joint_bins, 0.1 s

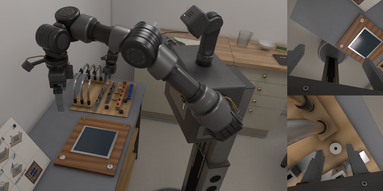R joints 79 80 -122 66 -39 8 -56, 365 -771 55, 16 -14 -98, -65 -76 0, 42. L joints 135 -12 -146 48 -82 74 131, 593 98 539, 0 0 -100, 0 -100 0, 110. Torso joints 869. Base. Camera 502 821 1054, -21 -79 -58, -98 21 7

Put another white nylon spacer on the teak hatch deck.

124 126 128 126 133 129 130 97 128 128 129 128 127 127 128 255 128 128 128 128
